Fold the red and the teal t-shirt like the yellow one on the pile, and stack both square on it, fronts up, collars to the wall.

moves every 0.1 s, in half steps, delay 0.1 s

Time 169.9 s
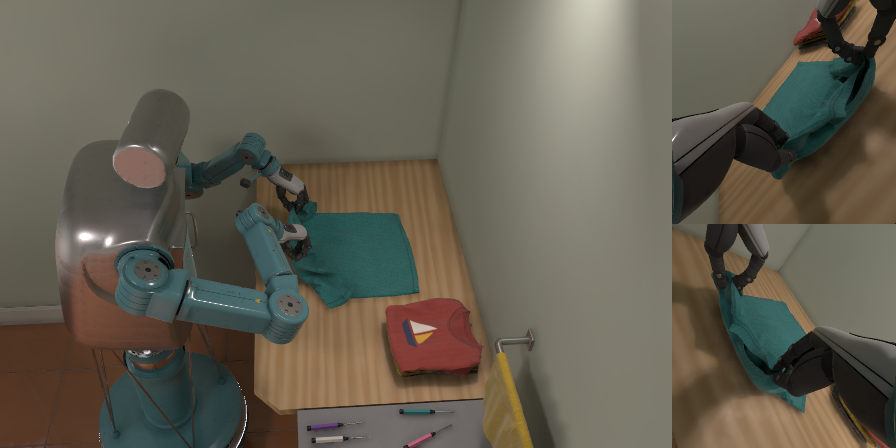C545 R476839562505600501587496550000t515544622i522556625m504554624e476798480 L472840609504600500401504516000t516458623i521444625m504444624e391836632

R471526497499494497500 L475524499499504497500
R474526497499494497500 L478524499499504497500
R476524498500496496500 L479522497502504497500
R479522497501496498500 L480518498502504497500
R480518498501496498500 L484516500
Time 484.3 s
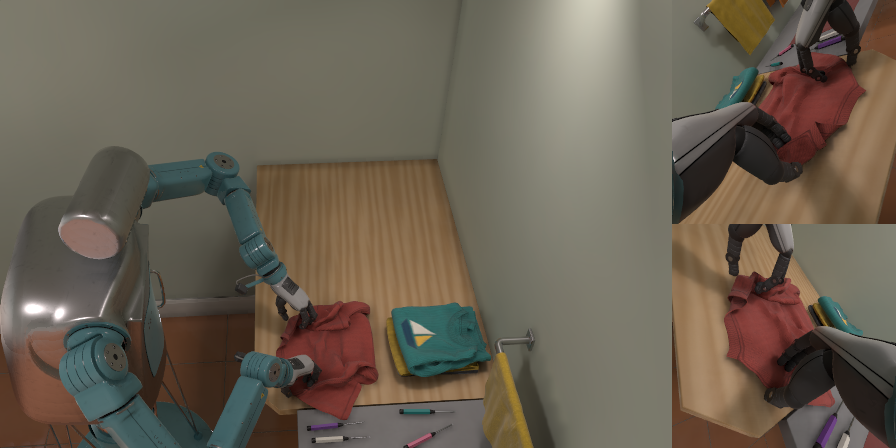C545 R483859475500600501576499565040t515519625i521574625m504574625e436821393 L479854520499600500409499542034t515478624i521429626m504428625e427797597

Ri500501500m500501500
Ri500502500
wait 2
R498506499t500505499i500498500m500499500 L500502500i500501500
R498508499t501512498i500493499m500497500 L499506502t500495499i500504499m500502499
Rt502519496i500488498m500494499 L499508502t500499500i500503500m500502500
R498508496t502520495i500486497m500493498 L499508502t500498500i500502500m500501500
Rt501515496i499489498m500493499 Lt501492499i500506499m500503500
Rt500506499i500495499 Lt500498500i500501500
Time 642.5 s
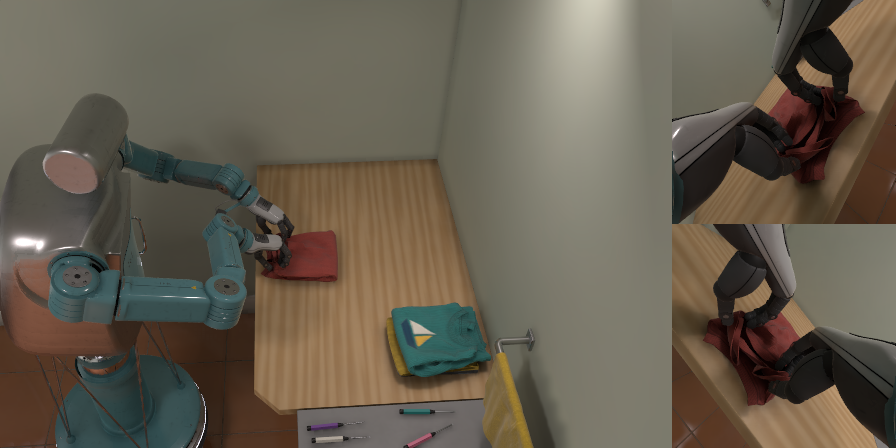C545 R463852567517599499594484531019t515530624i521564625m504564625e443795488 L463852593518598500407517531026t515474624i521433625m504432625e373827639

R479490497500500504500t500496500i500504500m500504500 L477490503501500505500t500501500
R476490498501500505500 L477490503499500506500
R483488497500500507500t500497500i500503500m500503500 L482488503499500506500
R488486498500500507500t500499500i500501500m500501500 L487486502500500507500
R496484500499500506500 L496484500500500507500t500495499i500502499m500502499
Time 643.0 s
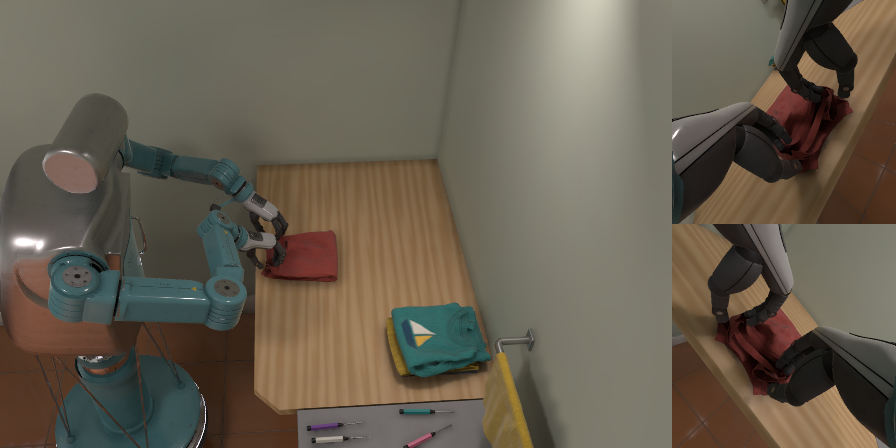C545 R458849566512599500594489531027t515526624i521568625m504568625e443795487 L458849594512599500406512531028t515475624i521432625m504431625e372825641

R502482501500500504500t500502500i500498500m500498500 L503484499t500498500i500502500m500502500
R509482501t501504500m500499500e505482499 L509482501501500503500t500497500m500501500
R514482499501500503500t500502500i500499500m500499500 L513482501501500503500t501493499i500504500m500502500
R519482499t500502500i500499500 L519482499t500501500i500499500m500499500
R523482500501500503500t501507498i500495499m500497499 L523482500498500503500t500496499i500503499m500502499
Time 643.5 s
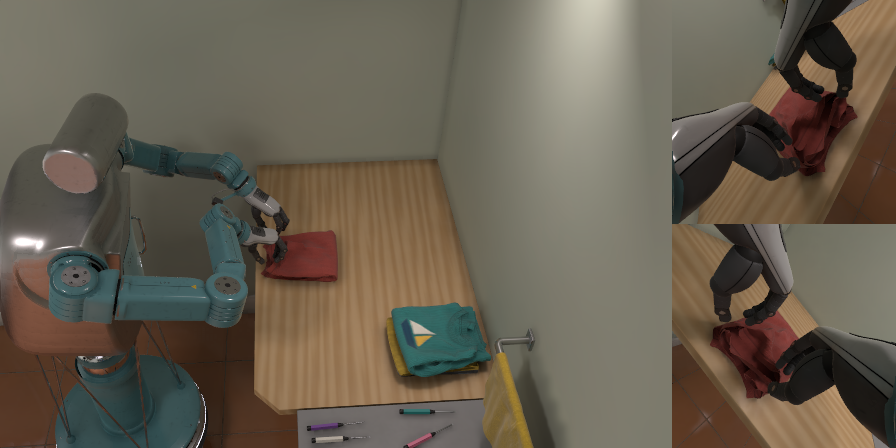C545 R460845566509600500595492531023t515528624i521566625m504567625e444791486 L460845594509600500405509531019t516469624i521435625m504434625e377823641

R525484501t501500500i500501500m500501500 L525482501t499502501i500500501m500502501
R523486500499500502500t500505499i500497500m500498500 L523486500501500503500t500497500i500502500m500501500
R513492501499500502500t499497501i500500501m500499501 L514492499502500501500t501491498i500506499m500503499
Rt500502500i500498500m500499500 Lt500501500i500501500m500501500
R500500500t501509498i499493498m500497499 Li500499501
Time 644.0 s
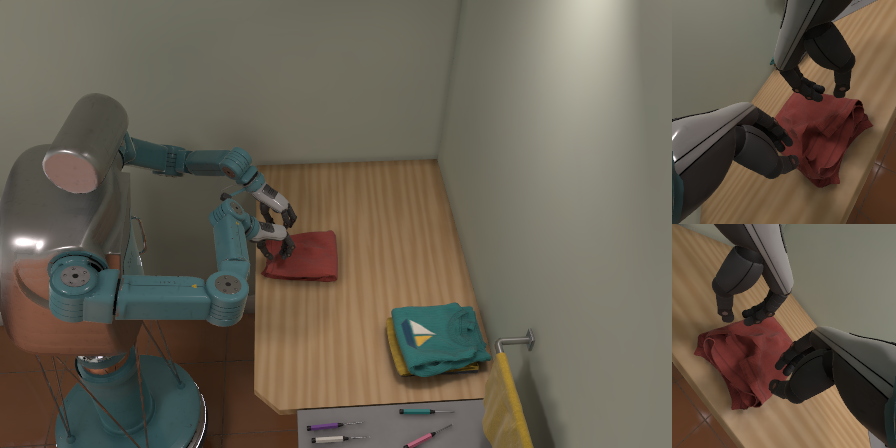C545 R465842566507600500595493531018t515531624i521564625m504565625e445789485 L465842594507600500405507531012t516464623i521439625m504436624e383822639

Rt500498501i500501500m500499500 Li500497501
hold
R508500502t499496501i500503501m500501501 L507500500t500499500i500502499m500501500
R520500505500496500500t500498500m500499500 L520500498500502500500t501494499i500505499m500502499
R530500508500494500500t500501500m500499500 L531500495500506500500t500500501i500501500m500501500
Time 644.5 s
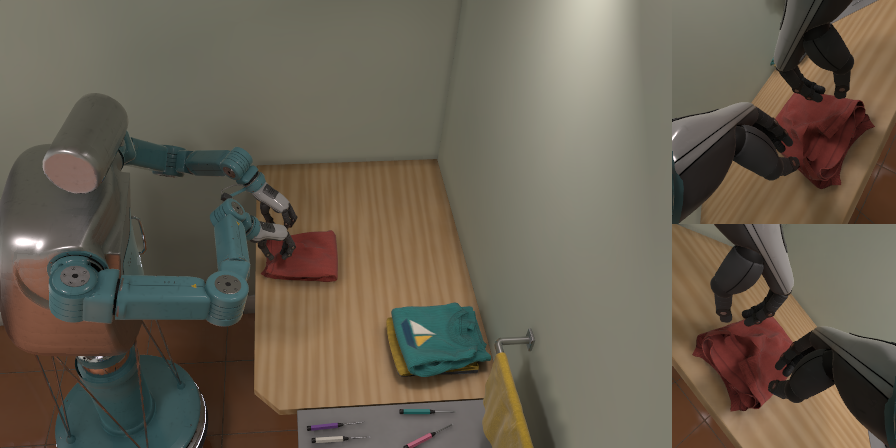C545 R466842567507600500595493532018t515531624i521564625m504564625e445789486 L466842594507600500405507532016t515468624i521438625m504436625e384822639

R533500507500494500500t500506499i500497499m500498499 L532500493500506500500t500496499i500503499m500502499
R530500508500494500500t500501500i500498500m500498500 L531500495500506500500t499501501i500500501m500501501
R528500507t500502500i500499500m500499500 L530500496500506500500t500498500i500501500m500501500
R528500507500496500500t500505498i500497499m500498499 L528500495500504500500t500494498i500503499m500501499
R528500504500494500500t500502500i500497500m500496500 L526500494500504500500t500497500i500502500m500504500
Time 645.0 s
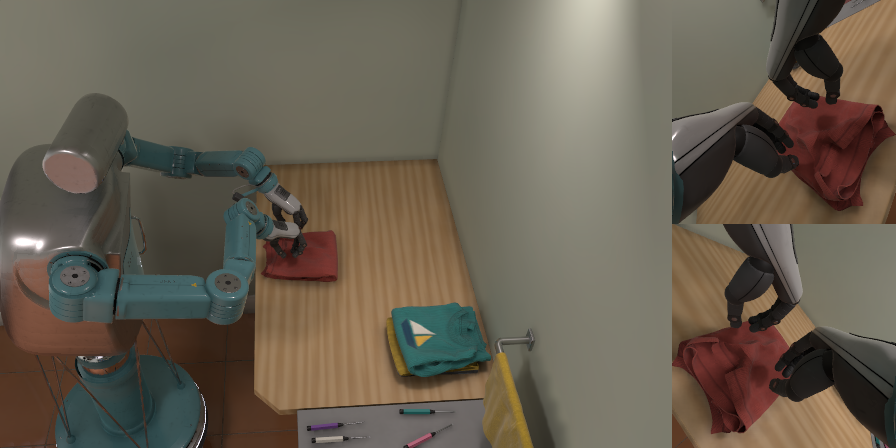C545 R474842569507600500593494536012t515535624i521561625m504562625e445788486 L474842592507600500407507537011t515466624i521441625m504438625e391821636

R526500503500494500500t500502501e502490501 L525500496500506500500t500497500i500503500m500504500
R524500502500494500500i500498501m500497501 L524500498500506500500t500500501i500502501
R523500504t500502501i500497501m500497501 L523502500501504498500t500501500i500499500m501500500
R524504502501498498500t500504499i500498500m500498500 L523504500t501495499i500504499m500502500
R522506501t500503500i500498500m500498500 L523508500t500497500i500504500m500504500
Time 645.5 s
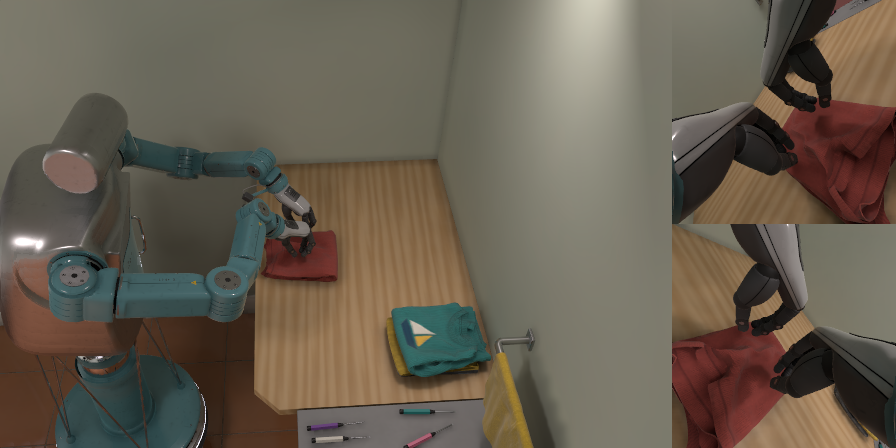C545 R481842569507600500591493540004t515538625i521557626m504557626e445787487 L481842592507600500409507540006t515463624i521443625m504442625e395819633

R521510500t500505500i500494500m500494500 L522510501
R516514500 L518512501499500497500t499498501i500503501m500505500
R511514501499500497500m500497500 L510514499t500498501i500504500m500505500
R502514501t500507498i500495498m500498499 L500516500t500497500i500503500
R496514500t501512496i500492497m500497498 L495516501t500497499i500504499m500501500
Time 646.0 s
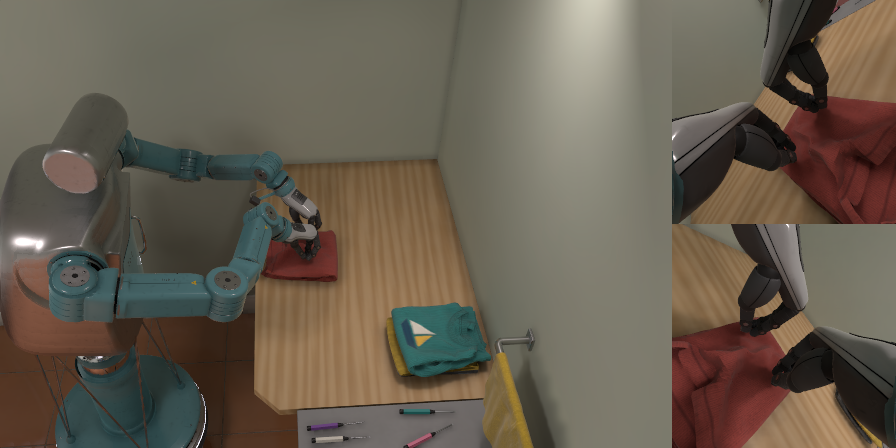C545 R484845570509600500591492540000t515542625i521552626m504552626e444789488 L484846591508600499409508540000t515460625i521448626m504449625e396820631

R489516499t501513496i499492497m500496498 L490514501t501490496i499508497m500502498
R487516499t501504499i500497499m500499500 L487514499m500502499
R487514499 L487512499t501496499i500504499m500501500
R487510499 L486510501i500503499
R485508498 L486508501
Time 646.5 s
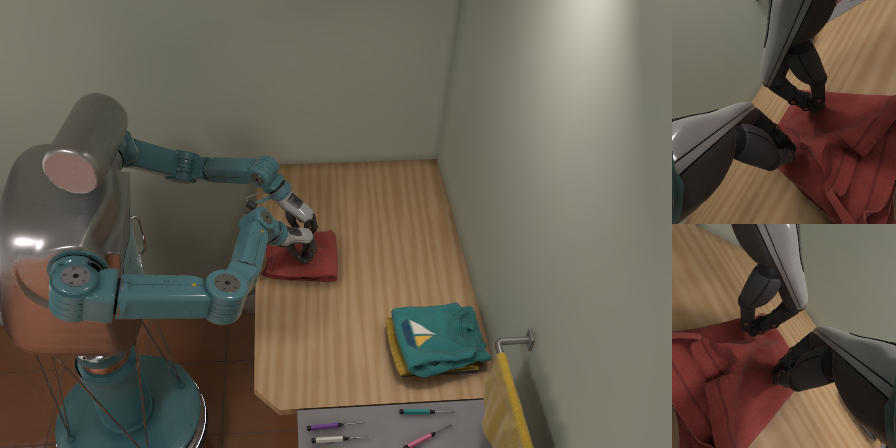C545 R481849570509600500591492540000t515543625i522553626m504551625e444791488 L481849592509600500409508540000t515458624i521449626m504450625e393822632

R484506500t500503499i499497499 L484506500t501496499
R483504502 L484506500t501496499
R483504502 L484504500t501496499i500500499
R484506500i500497499 L484506500t501496499
R484506500e501498498 L484506500t501496499
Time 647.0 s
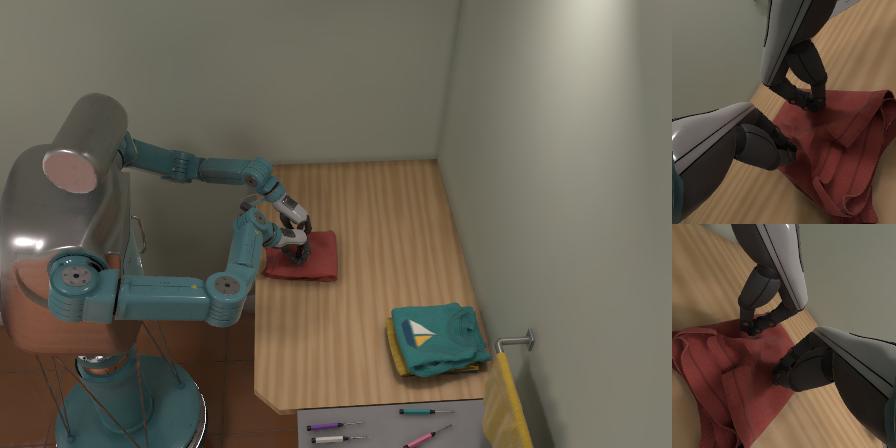C545 R477850570509600500591492540000t515543625i521553626m504551625e443792487 L477850592509600500409508540000t514460625i521451625m504450625e389823634

R484506500 L484506500t500497499i500499500
R484506500501500503500 L484506500
R484506500 L484504500
R484506500 L484506500501500503500
R484506500 L484506500
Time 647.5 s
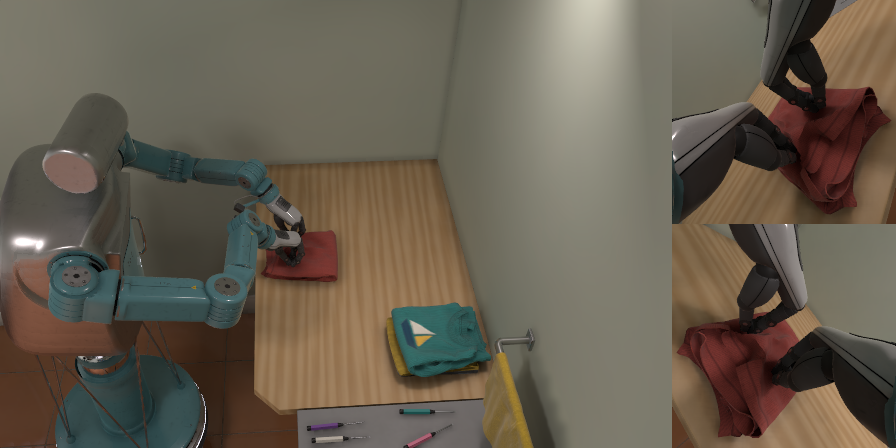C545 R473852569508600500591493540000t515543625i522553626m504551625e443793487 L473852592508600500409508540000t514460625i521451625m504450625e386824635

R484506500499500502500 L484506500t501492497i500503498m500502499
R488504500 L488504500t502485494i499508496m500504498
Rt501510496i499492497m501497498 Lt503480492i499511495m500505497
Rt502517493i498488495m501495497
Rt502519492i498486494 L499500502m501504498
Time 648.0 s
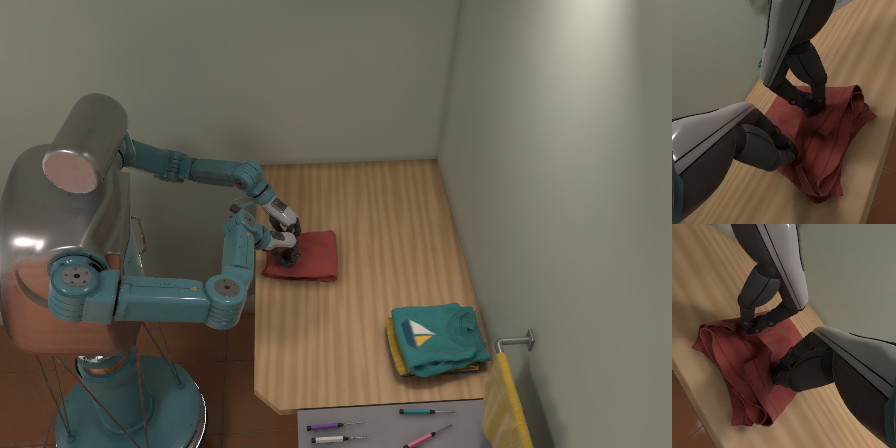C545 R470853569507600500591494540000t515545624i521552626m504550625e443794487 L470853592508600500409507540000t513458624i522454624m504451624e384824636

Rm500495497 Lt504481493i497509496
Rt503517493
hold
Li499513494
hold
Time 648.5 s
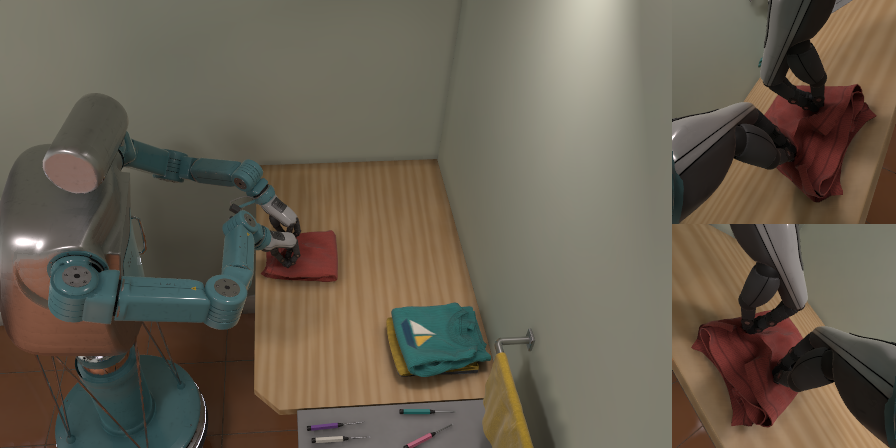C545 R470853570507600500591494540000t514545624i520552626m504550624e443794487 L470853592508600500409507540000t513456624i521451625m504450625e384824636

Lm500506497
Li496510495
Li495508496
Li495507497
hold
Li498510496
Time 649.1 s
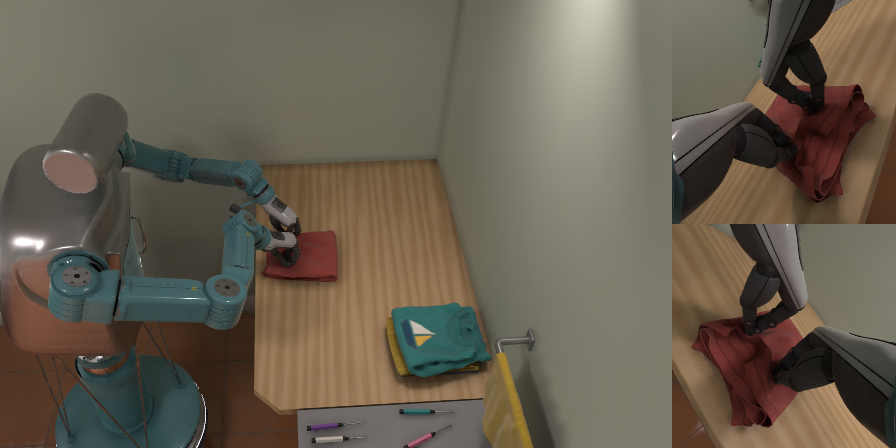C545 R470853570507600500591494540000t514545624i520552626m504550624e443794487 L470853592508600500409507540000t512453623i520453624m503449625e384824636

Li499510495
hold
Lt506496499i503499500m501503498
Lt505500500i504496501m501502499
Lt504501500i504496501m501502499
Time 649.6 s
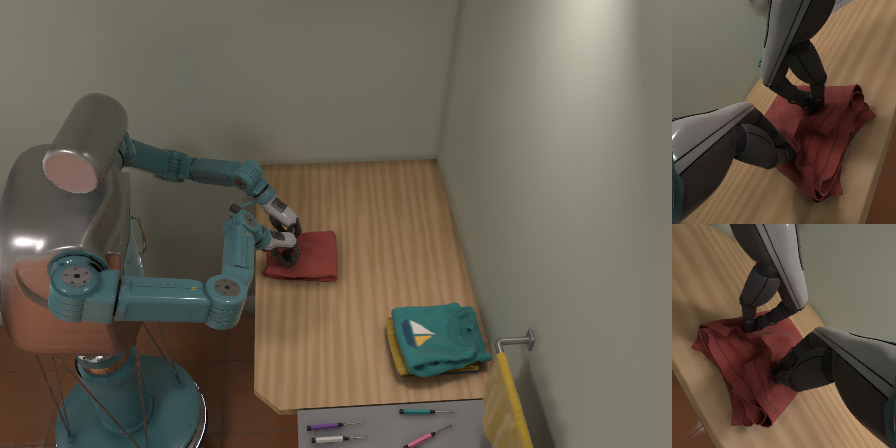C545 R470853570507600500591494540000t514545624i520552626m504550624e443794487 L470853592508600500409507540000t510454623i519454624m503447626e384824636

Lm500502499
Li501498501
hold
Lt501501500i501499501m500501500
Li501499501
Li501498501
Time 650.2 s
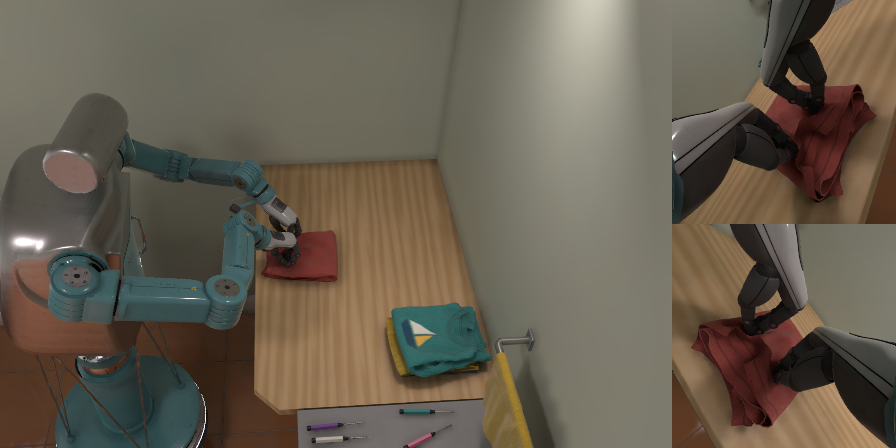C545 R470853570507600500591494540000t514545624i520552626m504550624e443794487 L470853592508600500409507540000t512455622i523451625m503448626e384824636

Lt502498499i500502499m500503499
Lt502491497i499508497m501505498
Lt503484494i498511495m501507497
hold
Lt503486494
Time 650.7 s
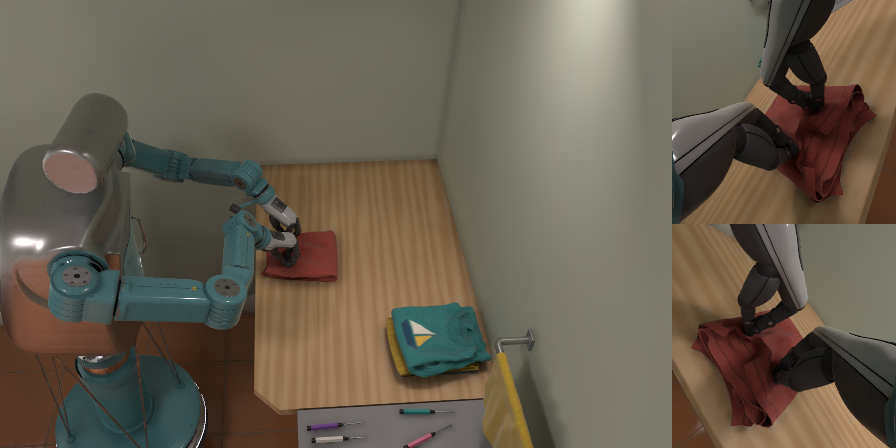C545 R470853570507600500591494540000t514545624i520552626m504550624e443794487 L470853592508600500409507540000t513452622i524457623m503449626e384824636

Lt503488495i496505498
Lm501507496
Lt503488495i496506497m502507496
Li497509496
Li497509496
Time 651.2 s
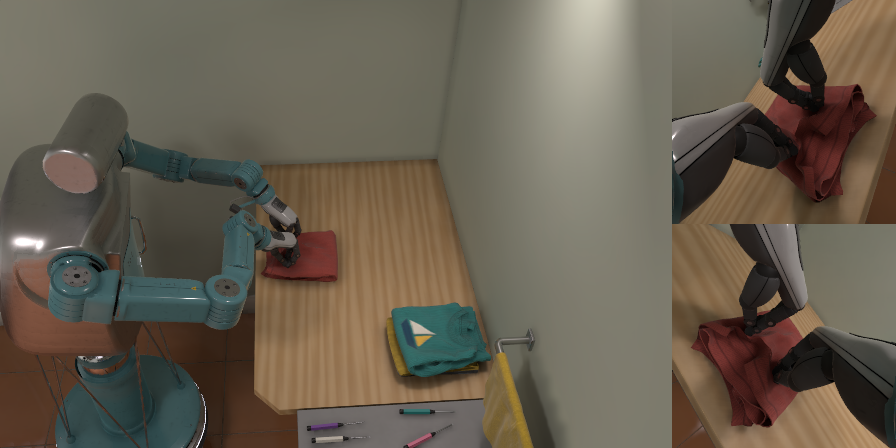C545 R470853570507600500591494540000t514545624i520552626m504550624e443794487 L470853592508600500409507540000t513451622i523455624m504448626e384824636

hold
Lm500508496
hold
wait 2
Lt504498500i502501500m501505498
Lt504503501i503497501m500502499
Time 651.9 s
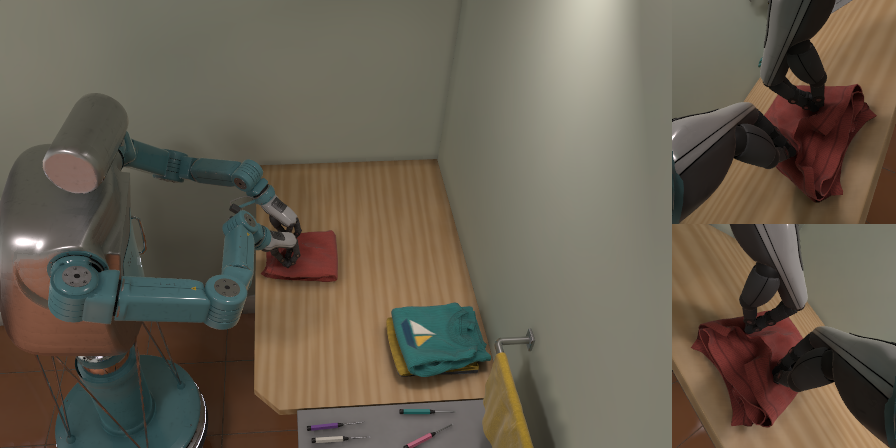C545 R470853570507600500591494540000t514545624i520552626m504550624e443794487 L470853592508600500409507540000t511451622i520455624m503448626e384824636

Lt503504501i503496501
Lt502505501i502496501m500501499
Lt501503500i501497501m500502499
hold
R500504500 L500506500i501498501
R500510500 L500510500
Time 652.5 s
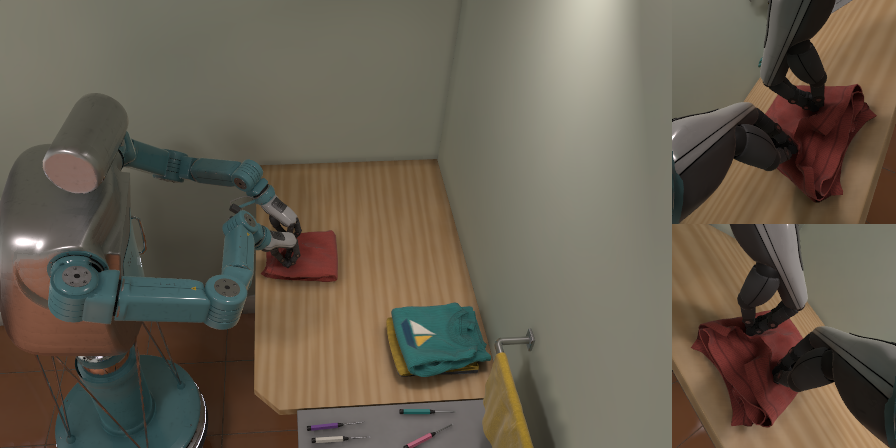C545 R470853570507600500591494540000t514545624i520552626m504550624e443794487 L470853592508600500409507540000t512452621i522453624m503448626e384824636

R499512502 L500512500i501500500
R500512500 L501510498t502496499i500504499m501504498
R498508499 L500508500t503489496i498508497m501507497
Lt503487496i498508497
Lt503488496m501508497
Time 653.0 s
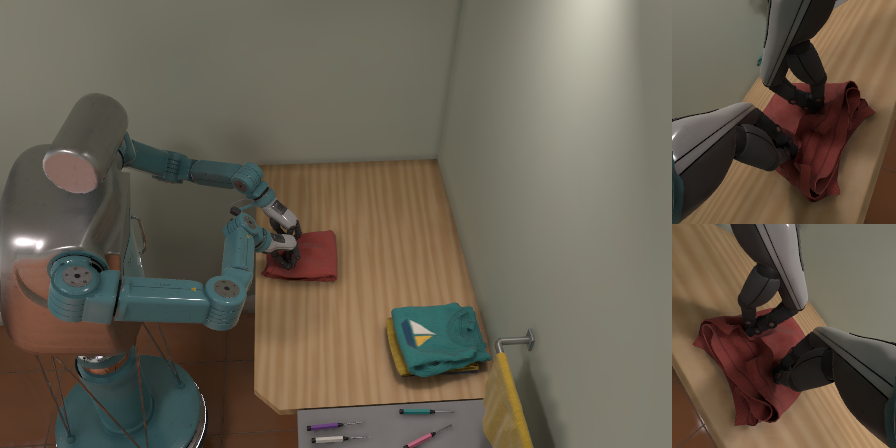C545 R470855570507600500591494540000t514545624i520552626m504550624e442795487 L470855592508600500409507540000t513451621i523456624m503448626e383825636

Li497506497m502507496
Lt503489495
Lt504489495i496506497m502508495
Lm501508496
Lt503489496
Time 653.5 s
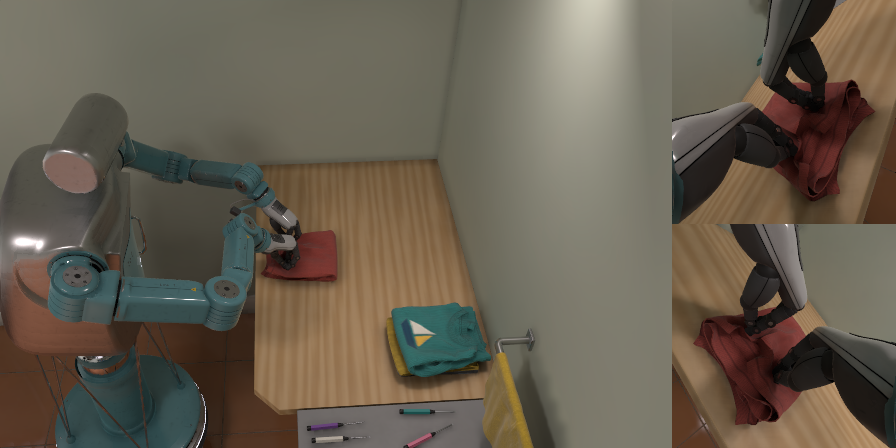C545 R470855569507600500591494540000t514545624i520552626m504550624e442795487 L470855592508600500409507540000t513450621i523456624m504448626e383825636

R500502500
L501502498
hold
Li497508496
R500502500
hold
L500502500
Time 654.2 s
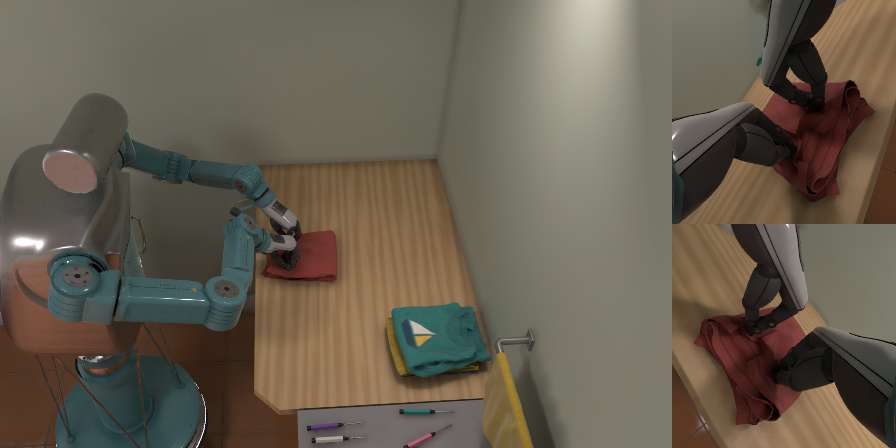C545 R470856569507600500591494540000t514545624i520552626m504550624e442796487 L470856592508600500409507540000t513450622i523456623m504448626e383825636

hold
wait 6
R497502501 L496500500
R493502500 L491502499
R488502500 L488502500
R489502499 L487502499
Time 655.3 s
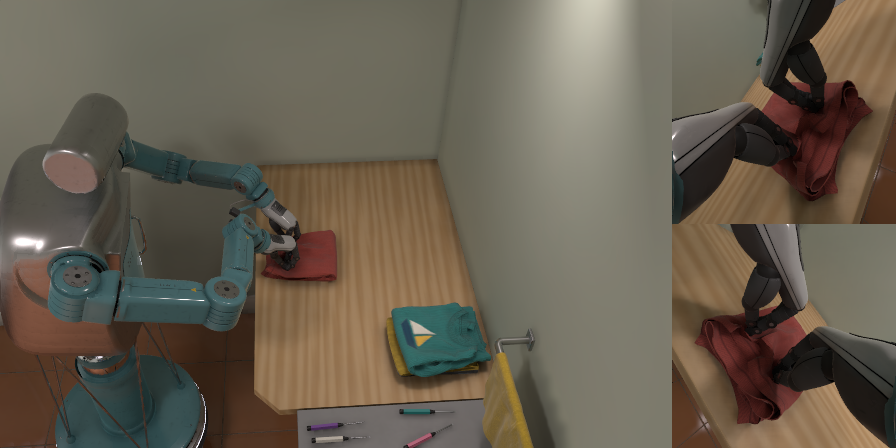C545 R469856570507600500591494540000t514545624i520552626m504550624e442796487 L469856591508600500409507540000t513450622i523456623m504448626e382825636

R488502498 L487502499
R487502499 L487502499
R485502498 L485502498
R485502498 L483502497
R483502497 L482502499
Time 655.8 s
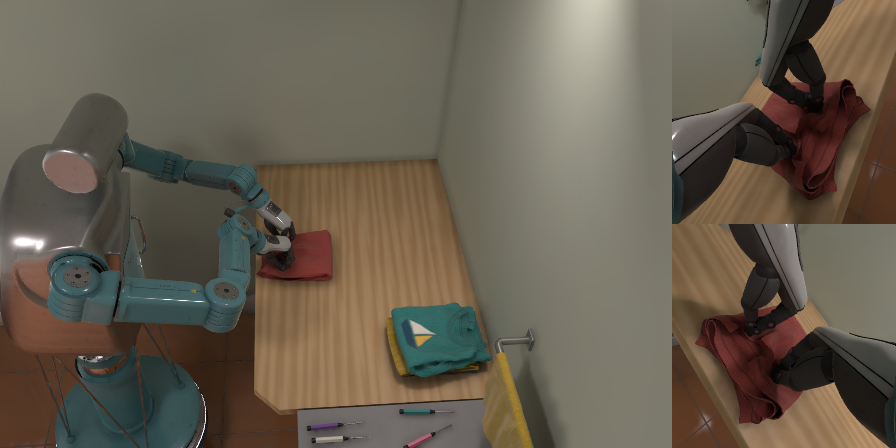C545 R466856569507600500591494540000t514545624i520552626m504550624e442797486 L465856591508600500409507540000t513450622i523456623m504448626e379826637

R482502499 L482502499
R482504499 L482504499
R482504499 L481502496
R485502498 L480502498
R485502498 L482504499
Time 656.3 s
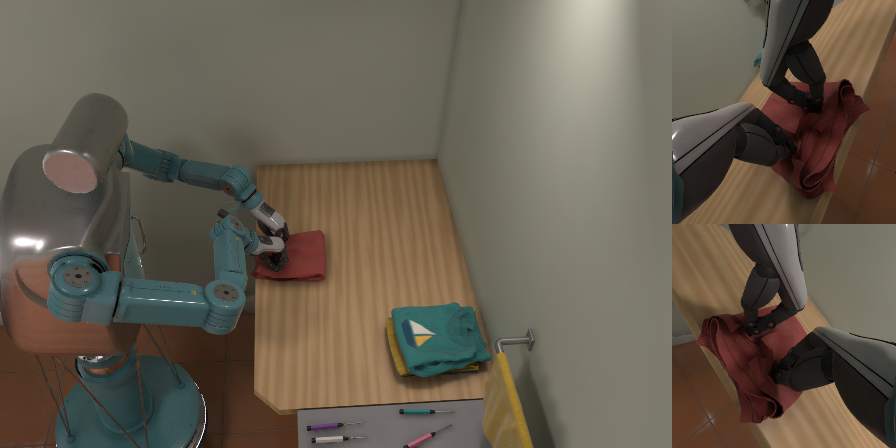C545 R461857569507600500591493540000t514545624i520552626m504550624e441798486 L461857591508600500409507540000t513450622i523456623m504448626e375826639

R485502498 L485504498
R485502498 L485502498
R487502499 L485502498
R487502499 L487504499
R488502500 L487504499
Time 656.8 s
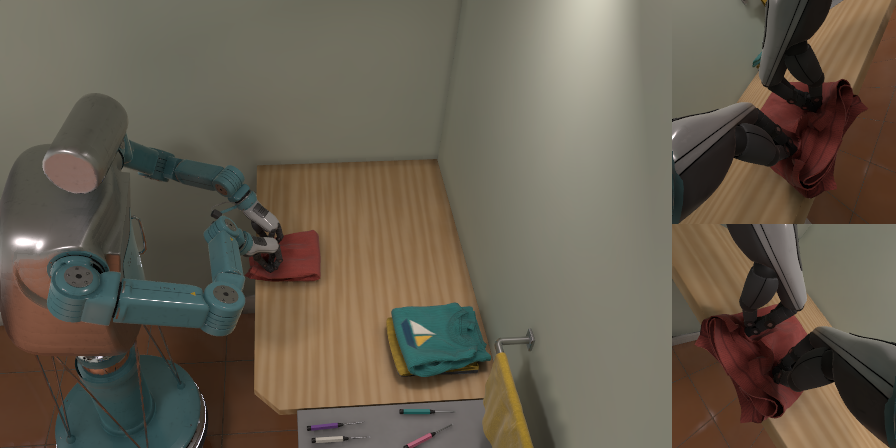C545 R458857568507600500591494540000t514545624i520552626m504550624e441799486 L457857590508600500409507540000t513450622i523456623m504448626e372826640

R491504499 L488502500
R494504499 L493502500
hold
hold
R500502500
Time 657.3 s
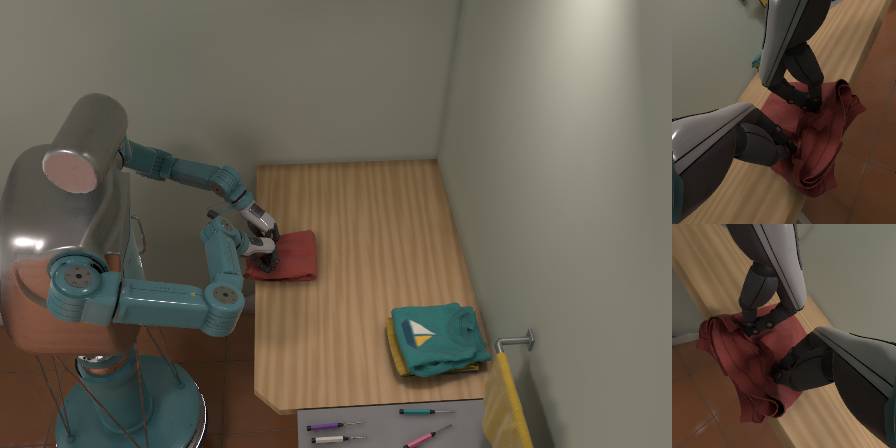C545 R456857568507600500591493540000t514546624i520552626m504550624e441799486 L455857590508600500409507540000t513450622i523456624m504448626e371826640

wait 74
R498496499500498500500 L500498500
R498490499501496498500t503513495i500489496m500497499 L497492501500496500500t503493496i497505497m501507496
R501484498501496498500t502501499i500498498m500503500 L497484501500494500500t502504501i498496501m500500498
R501482498501496498500t501496500i500501499 L499480502501492498500t502508503i499494502m500500499
R499480497501496498500t501489501i500510501m500509501 L499480502499492497500t503514503i501487502m500495499
R499480497499496497500t501495501i500502500m500503501 L497482501499494497500t503511503i500492501m500500499
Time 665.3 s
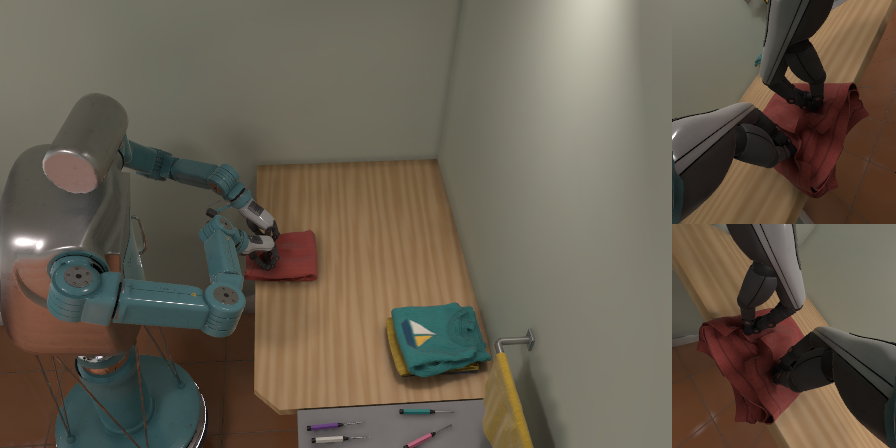C545 R456854568508600501590492543000t514543624i521554625m504552624e442798484 L454854591508600501407508536000t512450622i521453624m504446626e371826640

R498482499499496497500t501491501i500506500m500507501 L496482502501494498500t503516503i500486502m500495499
R500486500501496498500t500493500i500504499m500506500 L498484503501496498500t503518504i500486503m500494500
R500492500
R500496500 L500498500500498500500
Lt501503500i500498500
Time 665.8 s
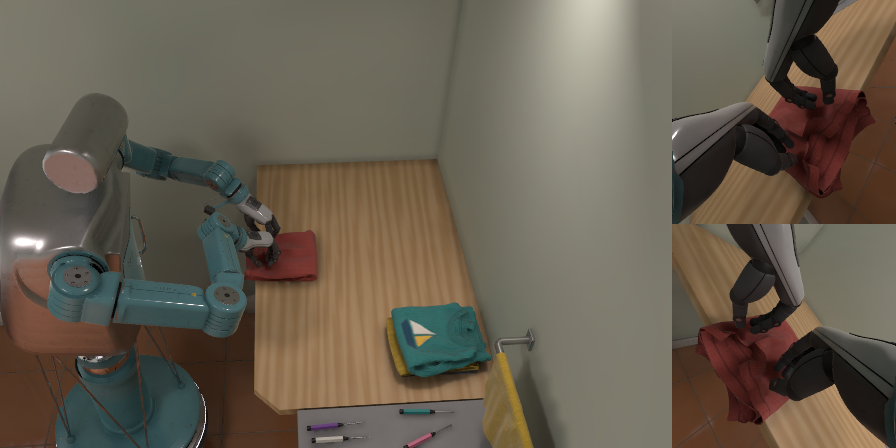C545 R456850568510599501589491546015t515532624i521562625m504562625e443796483 L454850591510600501406509533013t515467625i521439626m504438626e371826640

hold
hold
B497500500
B488500500
B481500500
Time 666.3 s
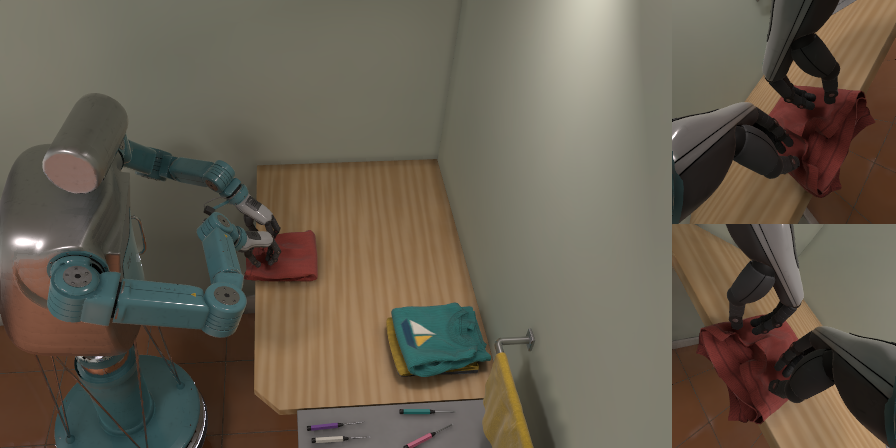C545 R454850567510600501589491546016t515531624i521562625m504563625e441796483 L452851591509600501406509532016t515469624i521438626m504438626e369826640

B483500500
hold
hold
L504502500
hold
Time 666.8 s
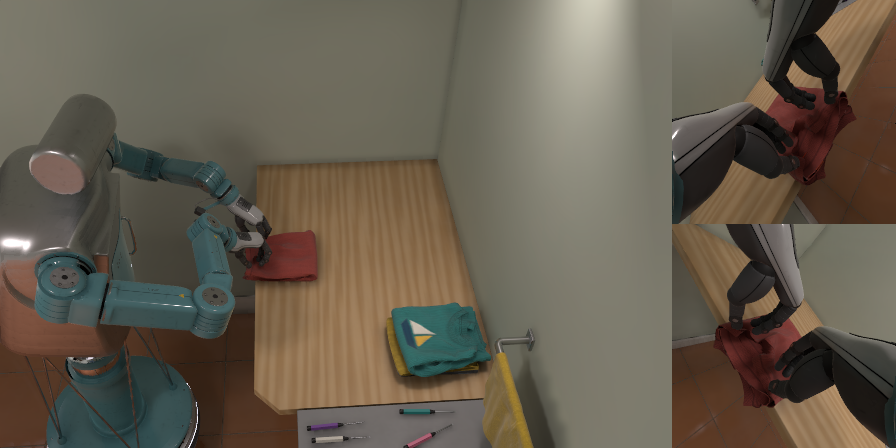C545 R450850567510600501589491546016t515531624i521562625m504563625e436796483 L448850590510600501406509532016t515469624i521438626m504438626e365826639

hold
hold
R498494499500500496500t500498500i500503500m500502500 L497494501500500496500t500501500i500499500m500498500
R494488499501500489500t500497500m500503500 L495488501501500489500t500502500i500498500
R492486498501500487500t500495500i500505500m500505500 L492486502501498487500t500505500i500495500m500495500
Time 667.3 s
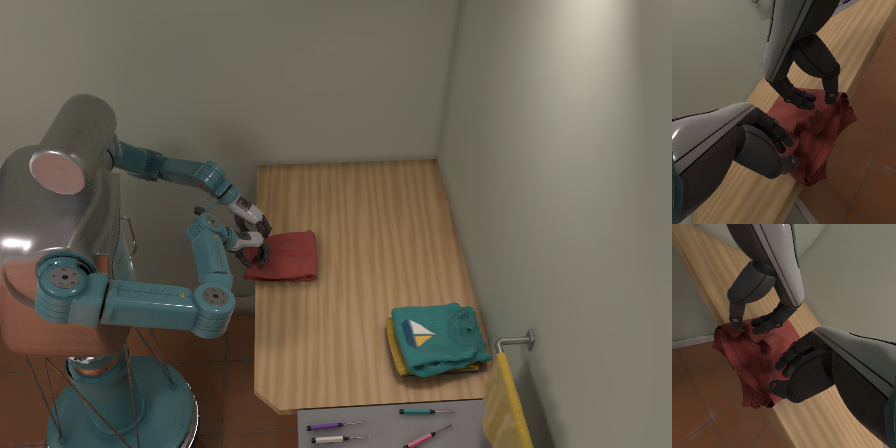C545 R449849567513599502588487545019t515530624i521564625m504564625e437796483 L447849590513599501406512532018t515469624i521437626m504436626e363826640

R492490498501500487500t500497500i500502500m500502500 L492488502501498487500t500502500i500498500m500498500
R493490496501500487500t500494500i500505500m500505500 L492492502501500487500t500506500i500494500m500494500
R492492498501500487500t500498500i500502500m500502500 L493492500501500487500t500502500i500499500m500499500
R492494498501502487500t500494500i500506500m500506500 L493494500501500487500t500507500i500493500m500494500
R492496498501502489500t500498500i500502500m500502500 L492494502501500487500t500501500i500499500m500499500
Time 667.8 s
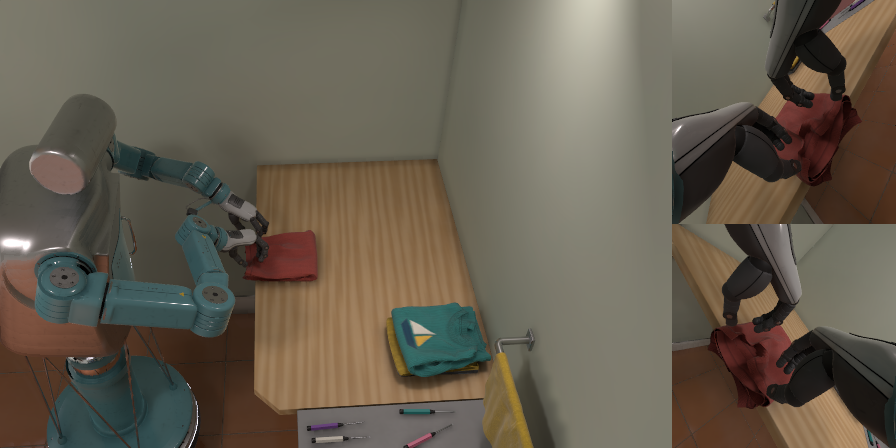C545 R448846566525597502586476545030t515524624i521569625m504570625e436796484 L446846591525597502408523532028t515475624i521431626m504431626e357826641

R492496498501500489500t500493500i500507500m500507500 L492494502501500487500t500506500i500494500m500494500
R492496498501500487500t500498500i500502500m500502500 L491496499500498488500t500501500i500499500m500499500
R492498498501500487500t500493500i500507500m500507500 L491498499500498488500t500507500i500494500m500493500
R492498498501500487500t500498500i500502500m500502500 L491498499501500487500t500501500i500499500m500499500
R492500498501500487500t500493500i500507500m500507500e499498511 L493498500501500487500t500506500i500494500m500494500
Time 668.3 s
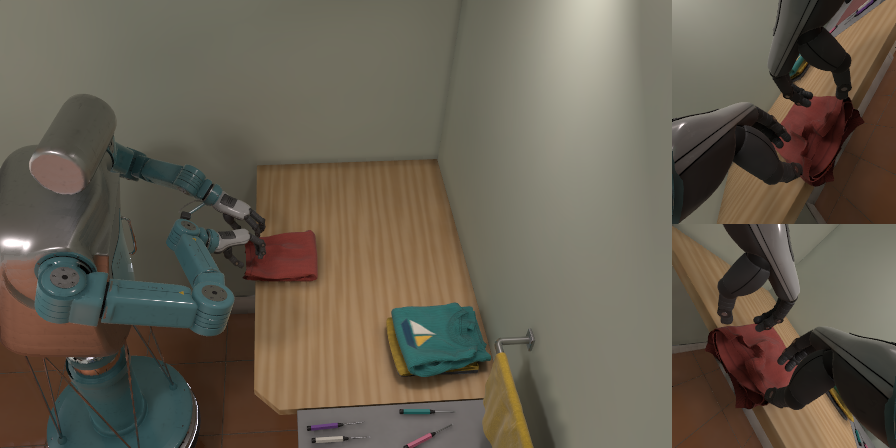C545 R446845565536593504583466545044t515517624i521577625m504577625e436798485 L444845591536593503411534531041t515481624i521425626m504425626e349826641

R491500499501500487500t501498500i500501500m500501500 L493500500501500487500t500501500i500499500m500499500
R491500499501500487500t501493500i500506500m500506500 L493500500501498487500t500507500i500494500m500494500
R492500498500502488500t500498500i500501500m500501500 L491500499501498487500t500501500i500499500m500499500
R492500498500502488500t500493500i500507500m500507500 L491500499501500487500t500507500i500494500m500494500
R491502499501500487500t500498500i500502500m501501500 L491502499501500487500t501501500i500499500m501499500
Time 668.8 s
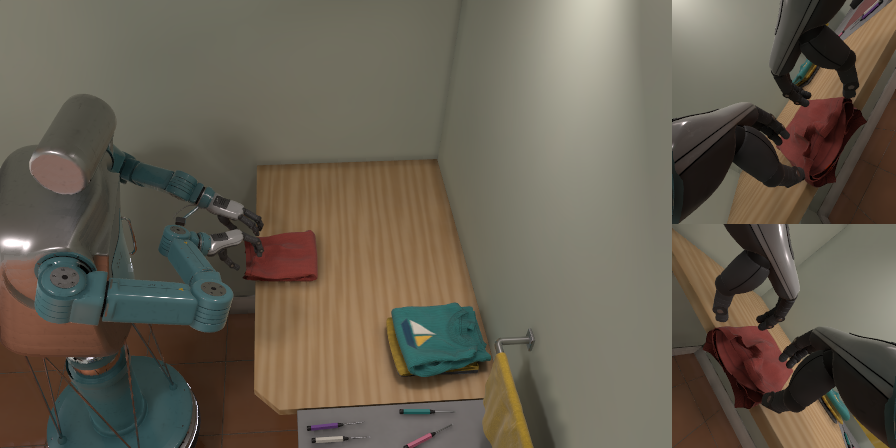C545 R444845565547588504579457544055t515512624i522582625m504582625e435798488 L442845591547588503416544531050t515486624i521421626m504420626e341827639

R491504499503500483500t500493500i500507500m501507500e489520507 L490504501502500485500t501507500i500494500m501494500
R489508499502500480500t500498500i500501500m500501500e484534504 L488508500502500480500t500502500i500498500m500499500
R488512498500500479500t500495500i500505500m500505500e479542504 L488514498503500479500t500507500i500493500m500493500
R487516499500500479500t500498500i500502500m500502500e476544502 L488518498503500479500t500502500i500498500m500498500
R488520500500500479500t500496500i500504500m500504500e472544500 L487520499500500479500t500507500i500493500m500493500
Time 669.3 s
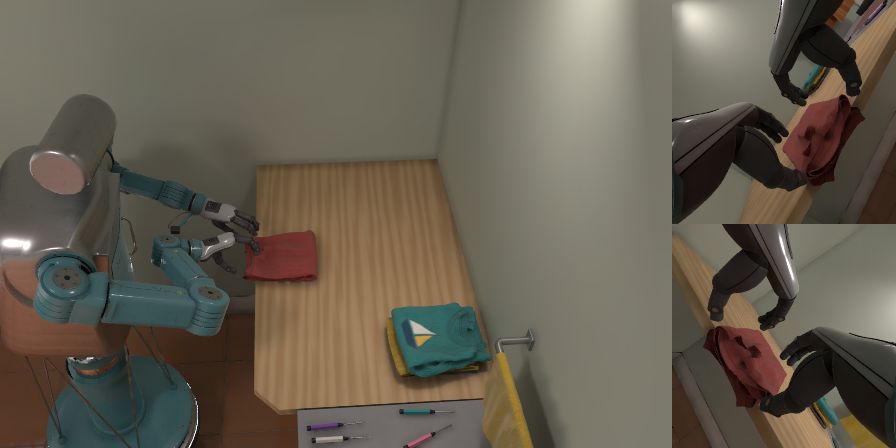C545 R442847565561579505570443543067t515506624i522588625m504588626e430806489 L440847591561579505424557532064t515492625i521414626m504414626e329829632

R487524499503500479500t500498500e470544499 L487522499500500479500t500503500i500498500m500497500
R487526499503500479500t500496500i499503500m500503500e469544498 L488526500500500479500t500505500i500495500m500495500
R488528500501500478500e469544498 L489526499503498479500t500503500
R489526499500500479500t500497500i500503500m500503500e467542497 L489526499503498479500t500504500i500496500m500496500
R491526499502500480500t500497500m500503500e466540495 L491526499502500480500t500504500i500497500
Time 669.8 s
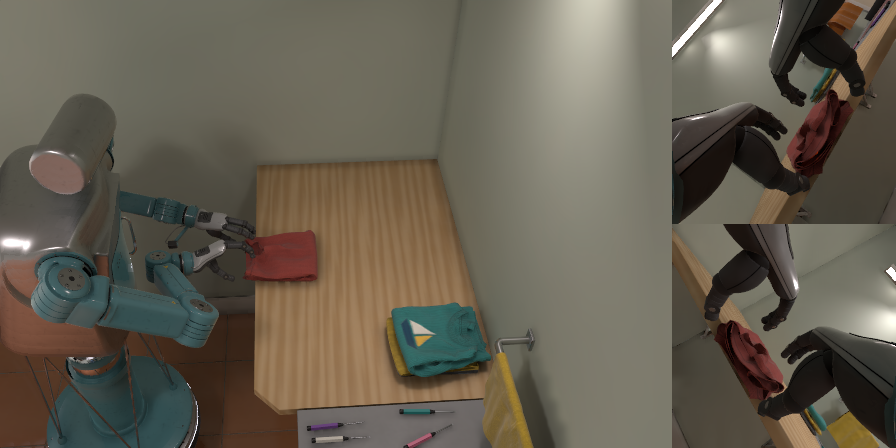C545 R439853565575566506558430542075t515502624i521592625m504592626e422818489 L437853591575566506436570532075t515498625i521408626m504408626e317833616

R494524499502500480500i500502500e466538495 L493524500502500480500
R496524500502500480500e468534496 L496524500502500480500
R498520499501500482500i500501500e474526497 L499520497501500482500
R503518499501500487500e479518497 L504518498501500487500
R508516502501500489500e483514497 L507516500500500488500
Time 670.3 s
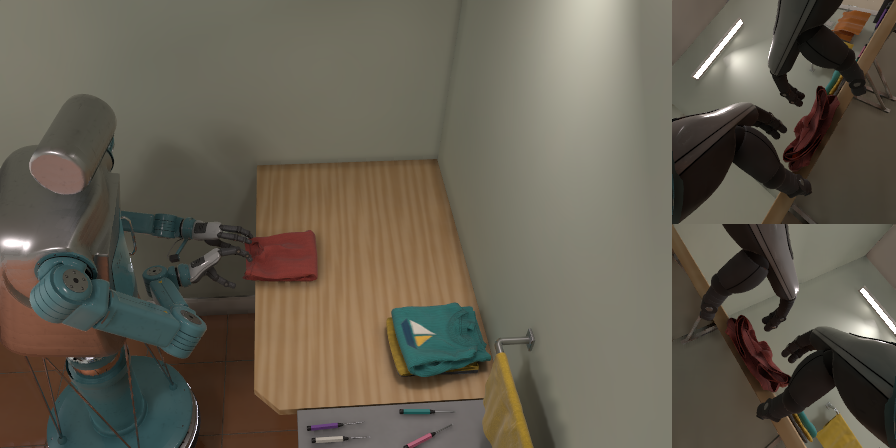C545 R439858565585553506546421541080t515499624i521594625m504594626e414826488 L437858590584553507448579533079t515501625i522406626m504407626e315836599

R511516501501500489500e485514498 L512514500501500489500
R513516501501500489500e485512498 L514514499501500489500
R515514502501498491500e487510499 L515514497501500491500
R511508501500500493500 L510508499500500493500
R504504500499500497500
